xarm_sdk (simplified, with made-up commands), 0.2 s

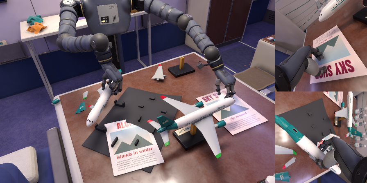R 681 -75 877, 8 -46 -88, 43 82 -39, 31, tips 16 21 125, 24 68 126, 7 67 125, -10 43 55, -22 42 50. L 727 491 754, 10 4 -99, -92 -37 -10, 30, tips 15 -25 124, 23 -69 125, 6 -70 125, -10 -40 66, -21 -39 59. Base. Camera 1431 -60 1444, -77 12 -62, 20 98 -7
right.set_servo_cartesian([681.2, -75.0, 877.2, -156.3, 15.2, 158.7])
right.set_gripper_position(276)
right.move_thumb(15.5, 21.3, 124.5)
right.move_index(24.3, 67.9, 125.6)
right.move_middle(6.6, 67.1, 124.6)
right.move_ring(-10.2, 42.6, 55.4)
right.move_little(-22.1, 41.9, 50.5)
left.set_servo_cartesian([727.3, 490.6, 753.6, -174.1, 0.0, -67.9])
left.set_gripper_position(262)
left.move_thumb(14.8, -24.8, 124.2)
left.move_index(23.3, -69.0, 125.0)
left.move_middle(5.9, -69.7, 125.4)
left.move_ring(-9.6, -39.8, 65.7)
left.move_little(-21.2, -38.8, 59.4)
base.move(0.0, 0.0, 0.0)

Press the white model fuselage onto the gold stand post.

right.set_servo_cartesian([681.0, -74.9, 877.8, -156.3, 15.3, 158.7])
right.set_gripper_position(142)
right.move_thumb(18.4, 51.3, 115.1)
right.move_index(22.0, 51.8, 120.6)
right.move_middle(5.2, 53.1, 118.7)
right.move_ring(-10.4, 42.8, 55.2)
right.move_little(-21.7, 41.9, 50.4)
left.set_servo_cartesian([727.5, 490.7, 745.3, -174.0, 0.0, -67.8])
left.set_gripper_position(263)
left.move_thumb(14.9, -24.5, 124.3)
left.move_index(23.2, -69.0, 125.0)
left.move_middle(5.9, -69.8, 125.3)
left.move_ring(-9.6, -39.7, 65.7)
left.move_little(-20.9, -38.8, 59.0)
